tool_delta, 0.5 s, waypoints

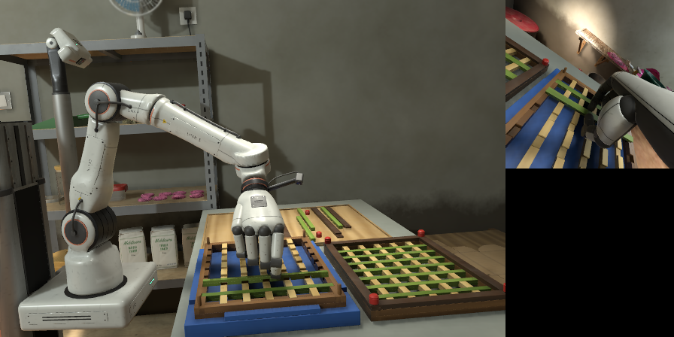R 25 355 819, 3 99 -14, 4 -14 -99, 0, tips 24 52 155, 26 81 157, 9 64 89, -14 61 80, -31 59 72. Base. Camera 1171, -1 14 99, 100 6 0

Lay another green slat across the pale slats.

R500499508512500500500t501508497i501493497m500499501r500500500l501500500 B500500500
